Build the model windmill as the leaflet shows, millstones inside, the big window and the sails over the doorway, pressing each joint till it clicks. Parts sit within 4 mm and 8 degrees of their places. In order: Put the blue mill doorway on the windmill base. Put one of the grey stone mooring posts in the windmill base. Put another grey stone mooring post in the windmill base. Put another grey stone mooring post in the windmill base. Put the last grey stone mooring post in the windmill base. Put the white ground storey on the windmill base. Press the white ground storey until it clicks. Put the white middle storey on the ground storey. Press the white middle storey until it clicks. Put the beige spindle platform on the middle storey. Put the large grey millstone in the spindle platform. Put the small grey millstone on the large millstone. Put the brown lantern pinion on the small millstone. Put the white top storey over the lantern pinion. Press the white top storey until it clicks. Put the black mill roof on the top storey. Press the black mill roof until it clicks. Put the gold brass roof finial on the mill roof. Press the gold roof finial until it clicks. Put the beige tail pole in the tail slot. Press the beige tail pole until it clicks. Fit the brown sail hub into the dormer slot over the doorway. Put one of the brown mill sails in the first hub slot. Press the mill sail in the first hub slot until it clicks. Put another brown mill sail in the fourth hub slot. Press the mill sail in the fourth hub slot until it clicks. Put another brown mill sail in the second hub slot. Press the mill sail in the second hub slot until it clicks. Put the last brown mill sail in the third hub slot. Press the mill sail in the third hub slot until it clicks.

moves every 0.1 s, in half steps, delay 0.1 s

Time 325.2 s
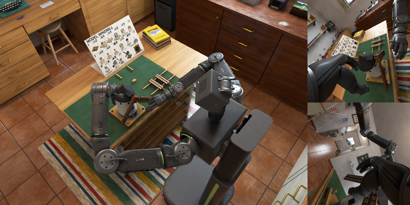C553 R489768440426565485461440430050t513508604i520570605m505571605r492534555l482533550e589740500 L445724424500600500494500400050t513492605i520430606m505429605r492466555l482467550e450708332

R571434597505498458500
R565440601504506457500
R559446603504514457500
R550454601504520457500
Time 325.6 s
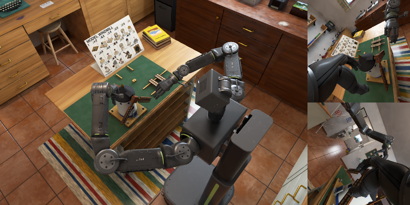C553 R501758456444581486448452429050t513508604i520570605m505571605r492534555l482533550e605721501 L446724424500600500494500400050t513492605i520430606m505429605r492466555l482467550e450708332

R542462595504526460500
R534468589503530461500
R526474582503532464500
R520478577502534466500
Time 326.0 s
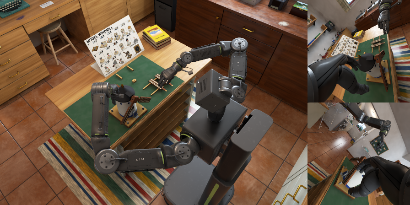C553 R509752472463593493429467438050t513508604i520570605m505571605r492534555l482533550e614712498 L446724424500600500494500400050t513492605i520430606m505429605r492466555l482467550e450708332

R515482571501536467500
R512484566501538470500
R508486560500540472500
R505486558500542474500e485476496
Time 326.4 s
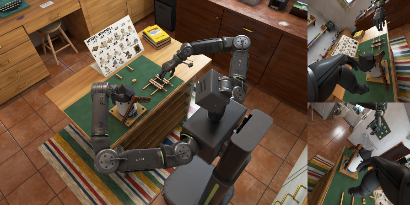C553 R513750484480598499413482454050t513508604i520570605m505571605r492534555l482533550e615707496 L446724424500600500494500400050t513492605i520430606m505429605r492466555l482467550e450708332

R503486551499542476500e483484499
R502486545499540479500
R502488540499536482500
R502492530501530486500
